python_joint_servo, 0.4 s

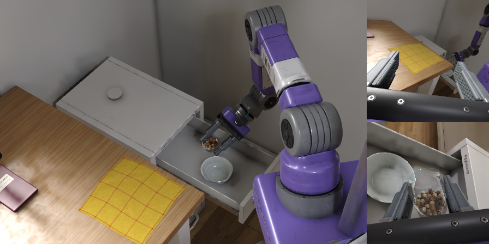R joints 84 56 -8 104 77 61 -54, 201 -474 91, 78 25 -57, 61 -45 65, 53. L joints 21 40 4 113 63 73 31, 421 56 387, 3 -100 -9, -100 -3 5, 94. Torso joints 109. Camera 409 611 1452, -8 -66 -75, -99 16 -4
right.servo_j([1.472, 0.979, -0.136, 1.820, 1.338, 1.061, -0.940])
right.gripper.move(0.053)
left.servo_j([0.362, 0.703, 0.073, 1.964, 1.100, 1.266, 0.537])
left.gripper.move(0.094)
torso.move(0.109)

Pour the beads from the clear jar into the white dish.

right.servo_j([1.474, 0.985, -0.134, 1.817, 1.342, 1.059, -0.946])
right.gripper.move(0.047)
